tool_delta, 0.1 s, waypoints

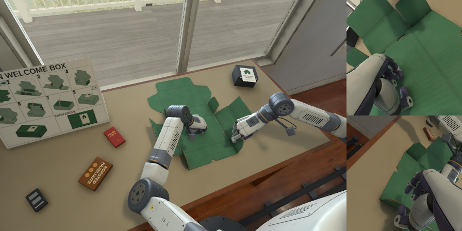R 353 700 401, 0 100 1, -94 0 -34, 15, tips 17 26 107, 17 68 108, 6 43 74, -10 40 66, -21 39 60. L 175 780 466, 1 100 2, -94 1 -35, 7, tips 17 -32 102, 18 -64 103, 6 -44 67, -10 -40 59, -21 -40 54. Base. Camera 775, 7 80 59, 100 -9 0

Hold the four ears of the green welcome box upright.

R497501501500500500499t500500500i500500500m500499500r500500500l500500500 L503504515498501500505t500504504i499498504m500499500r500498500l500499500 B500500500
